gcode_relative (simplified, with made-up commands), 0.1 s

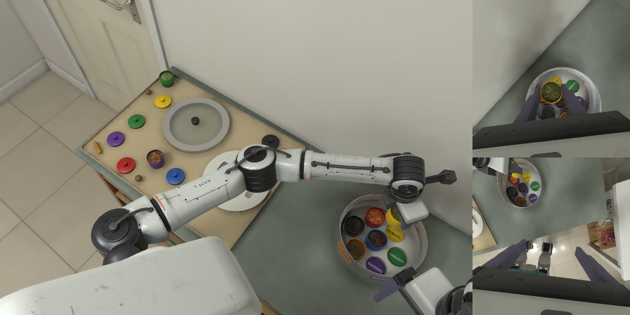R 416 -145 1155, 0 0 -100, 0 -100 0, 128. L 677 62 930, 29 -8 -95, -26 -97 0, 53. Base. Camera 155 -80 1808, 22 48 -85, 89 -46 -3

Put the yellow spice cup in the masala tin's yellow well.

T2 G91 G1 X4.0 Y-4.5 Z-0.3 A0.1 B0.1 C-0.7 S43.1
